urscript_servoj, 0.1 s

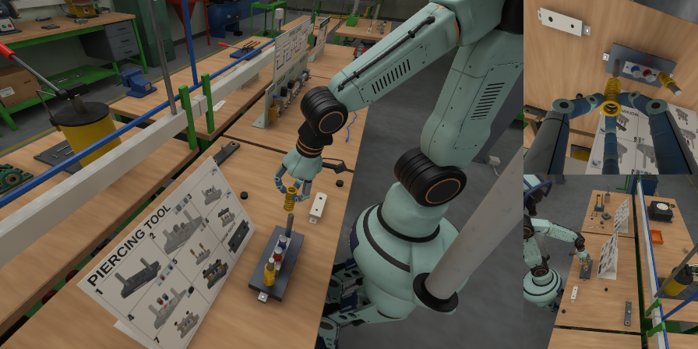R joints -28 -8 133 -14 45 -37, 299 123 234, 15 -6 -99, 28 96 -1, 24, tips 0 -19 146, 18 10 146, -18 10 147. Torso joints 302. Base. Camera 219 599 704, 25 -71 -66, -93 -37 4
servoj([-0.4862, -0.1327, 2.3147, -0.2368, 0.7775, -0.6478])
rq_move(212)
set_thumb([0.000, -0.019, 0.146])
set_index([0.018, 0.010, 0.146])
set_middle([-0.018, 0.010, 0.147])
set_torso([0.302])
set_base([0.000, 0.000, 0.0000])

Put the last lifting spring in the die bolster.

servoj([-0.5097, -0.1374, 2.3398, -0.2389, 0.7661, -0.6100])
rq_move(238)
set_thumb([0.000, -0.007, 0.140])
set_index([0.001, 0.001, 0.137])
set_middle([-0.002, 0.000, 0.138])
